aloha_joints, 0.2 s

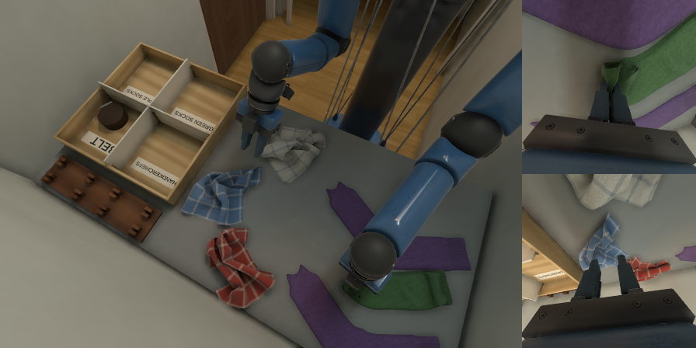R joints 15 -14 139 1 -101 -2, 389 -295 146, 40 -9 -91, 23 97 0, 30. L joints -23 27 67 -13 -95 -1, 576 59 25, 9 21 -97, 39 89 23, 9. Torso joints 656. Base. Camera 660 -139 731, -33 -17 -93, -36 93 -4
[-0.406, 0.475, 1.173, -0.235, -1.651, -0.020, 0.10, 0.264, -0.249, 2.426, 0.018, -1.759, -0.029, 0.32, 0.656, 0.000, 0.000, 0.000]

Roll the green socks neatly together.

[-0.405, 0.477, 1.163, -0.235, -1.643, -0.019, 0.07, 0.264, -0.248, 2.425, 0.017, -1.760, -0.029, 0.32, 0.656, 0.000, 0.000, 0.000]
